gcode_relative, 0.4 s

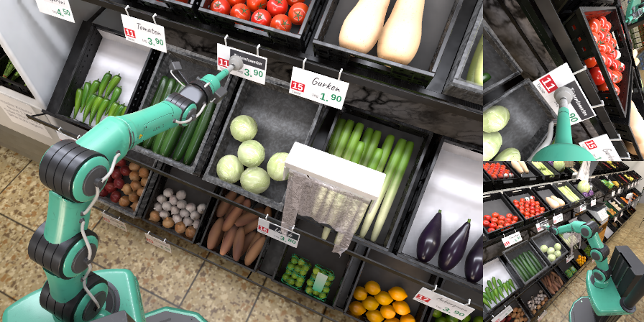R 534 -528 1270, 64 -74 -22, -19 -43 88, 40. Camera -294 -276 2028, 55 -17 -82, -32 -95 -2

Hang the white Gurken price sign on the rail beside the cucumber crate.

G91 G1 X-73.7 Y2.7 Z10.5 A-5.4 B4.8 C2.1 S40.0
